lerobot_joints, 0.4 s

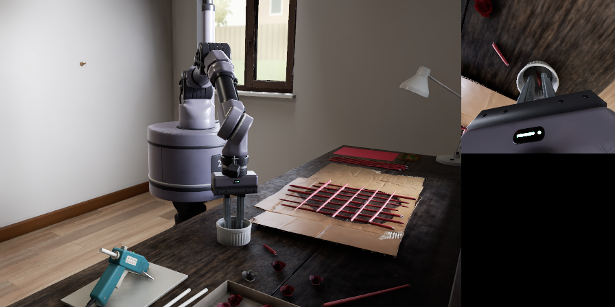R joints 43 68 59 -17 62 -15, 475 -411 795, 0 0 -100, -70 -71 0, 19. Torso joints 124. Camera 990 -1205 1200, -54 81 -22, 83 56 1
{"j1.pos": 42.7, "j2.pos": 68.2, "j3.pos": 59.2, "j4.pos": -16.5, "j5.pos": 61.7, "j6.pos": -14.6, "grip.pos": 17, "t1.pos": 123.8}

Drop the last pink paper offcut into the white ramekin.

{"j1.pos": 42.6, "j2.pos": 65.9, "j3.pos": 60.2, "j4.pos": -16.7, "j5.pos": 62.6, "j6.pos": -15.4, "grip.pos": 21, "t1.pos": 123.8}
